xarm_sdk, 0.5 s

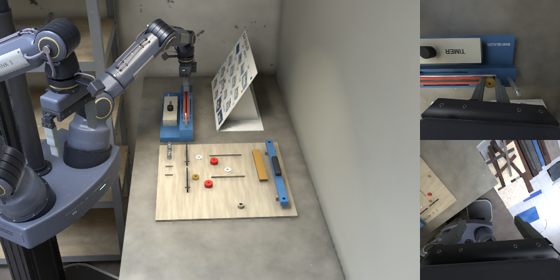R 380 -230 520, 0 0 -100, 0 -100 0, 110. L 92 774 89, 0 0 -100, -39 92 0, 22. Base. Camera 1055 -918 1138, -37 74 -56, 89 45 0
right.set_servo_cartesian([380.4, -229.8, 520.3, 180.0, 0.1, 0.0])
right.set_gripper_position(850)
left.set_servo_cartesian([91.5, 774.0, 88.8, -179.9, 0.0, -156.9])
left.set_gripper_position(173)
base.move(0.0, 0.0, 0.0)

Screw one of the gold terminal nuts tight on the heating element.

right.set_servo_cartesian([380.2, -229.6, 520.5, 180.0, 0.0, 0.0])
left.set_servo_cartesian([91.1, 774.9, 89.6, -180.2, 0.3, -225.0])
left.set_gripper_position(88)
base.move(0.0, 0.1, 0.0)
